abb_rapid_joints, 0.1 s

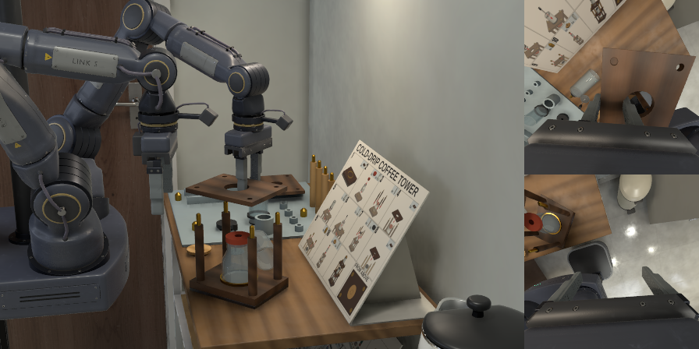R joints -2 -22 -10 119 -24 80 7, 241 -336 293, 0 0 -100, -20 -98 0, 110. L joints -38 45 4 79 -19 71 3, 441 -75 225, 0 0 -100, -72 -70 0, 38. Torso joints 506. Base. Camera 172 -1631 712, 18 94 -28, 98 -19 -1
T_ROB_R: MoveAbsJ [-1.5,-22.0,-10.1,119.4,-23.9,80.2,7.4], vmax, fine, tool0;
T_ROB_R: g_MoveTo 110.0;
T_ROB_L: MoveAbsJ [-37.5,44.5,3.7,79.5,-18.8,70.7,3.4], vmax, fine, tool0;
T_ROB_L: g_MoveTo 37.7;
Set_torso [505.7];
Set_base [0.0,0.0,0.0];

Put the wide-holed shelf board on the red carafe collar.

T_ROB_L: MoveAbsJ [-39.0,47.4,3.4,78.3,-18.9,68.9,6.0], vmax, fine, tool0;
T_ROB_L: g_MoveTo 28.8;
Set_base [0.0,-0.1,0.0];
